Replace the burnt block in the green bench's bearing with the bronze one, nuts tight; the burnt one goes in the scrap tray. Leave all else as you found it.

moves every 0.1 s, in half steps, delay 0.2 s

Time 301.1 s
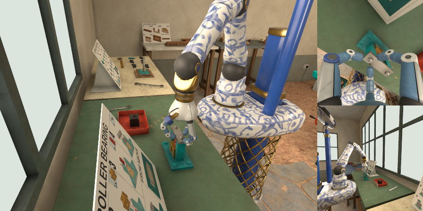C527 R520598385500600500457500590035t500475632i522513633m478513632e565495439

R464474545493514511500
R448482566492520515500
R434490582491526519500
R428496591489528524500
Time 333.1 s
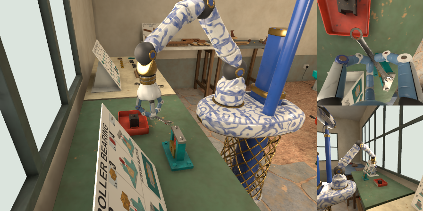C527 R493598418508600506597494475007t500492633i517510633m494503633e542499463

R510506497
R509502495
R511500492
R509500491500496500500
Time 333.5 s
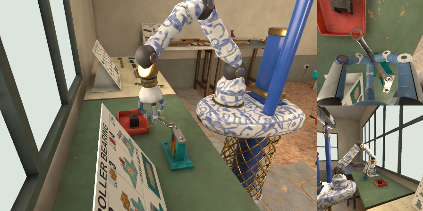C527 R496600417509599507596493473007t500492633i517510633m494503633e541499462

R509500491500494500500
R510500497500502500500
R513500504500512500500
R508498503500508500500
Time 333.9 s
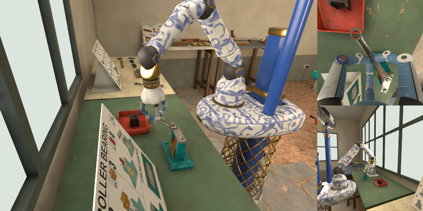C527 R498600415509599507596493475007t500492633i517509633m494503633e542499461

R502498498500498498500
R501500496
R502500498500498500500
hold
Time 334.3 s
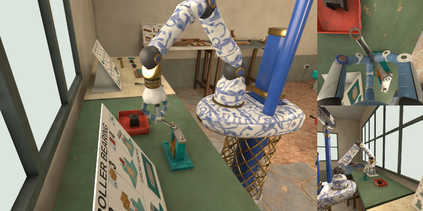C527 R499600415510599507596492472007t500492633i517509633m494503632e542499462

hold
R518498516498530502500
R537498531497560505500
R549498536498572502500
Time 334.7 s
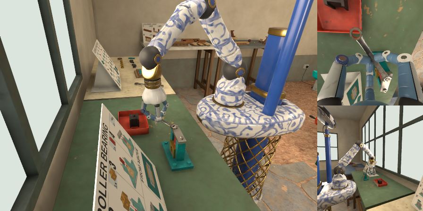C527 R500600416509599506593493465007t500492633i517509633m494502632e544497462

R551498531500572500500
R554498523502572498500
R557498516502570498500
R556498511502566498500
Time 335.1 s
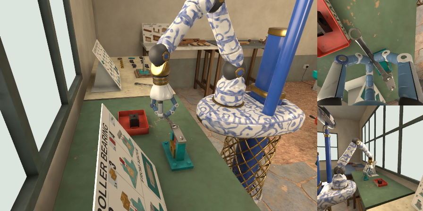C527 R508600422508600500568494427007t500492633i517508633m494502633e555491465

R555498505502564498500
R554498497500562498500
R554498493500558498500
R549498487500554498500
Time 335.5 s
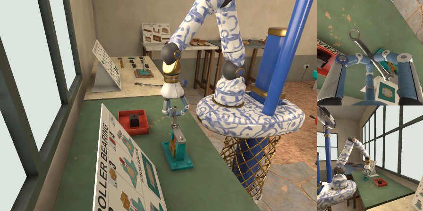C527 R519600424507600496521494402007t500491633i517508633m494502633e564487466

R544500484502550498500
R540500482500546498500
R538500481500540498500
R534498479500534498500
